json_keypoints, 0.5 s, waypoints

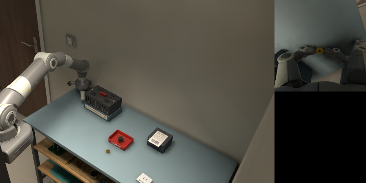R 791 15 3, 3 3 -100, 81 58 4, 23, tips 0 -26 157, 30 114 166, 0 20 158, -30 115 165. Base. Camera -629 -861 1272, 77 25 -58, 37 -93 9
{"arm": {"points": [786.9, 11.1, 123.3, 773.2, 2.2, 2.5, 808.0, 27.1, 4.3], "thumb": [0.0, -25.9, 156.6], "index": [30.3, 113.9, 166.1], "middle": [0.0, 20.2, 158.3], "ring": [-30.3, 114.8, 164.5]}, "base": [0.0, 0.0, 0.000]}

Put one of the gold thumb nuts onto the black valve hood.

{"arm": {"points": [786.6, 11.1, 141.0, 779.8, 7.1, 20.6, 800.8, 22.1, 21.7], "thumb": [0.0, -22.2, 156.4], "index": [30.3, 111.6, 167.8], "middle": [0.0, 16.6, 157.8], "ring": [-30.3, 102.1, 172.3]}}
